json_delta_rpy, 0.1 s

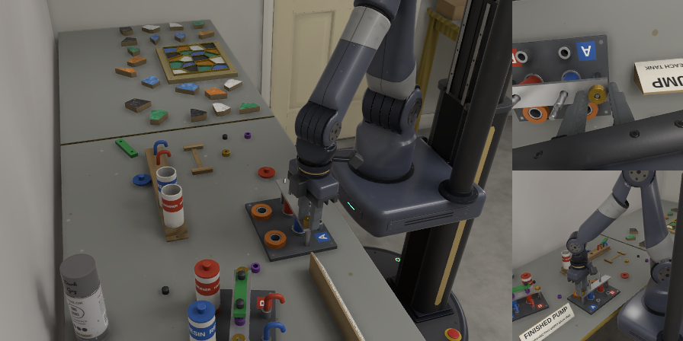R 328 185 85, 0 0 -100, -20 98 0, 29. Base. Camera 702 975 808, -25 -78 -57, -96 30 2

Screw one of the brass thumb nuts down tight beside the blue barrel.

{"arm": {"position": {"x": -0.1, "y": 0.0, "z": -0.8}, "rotation": {"roll": -0.3, "pitch": 0.1, "yaw": -5.1}, "grip": 0.11}}
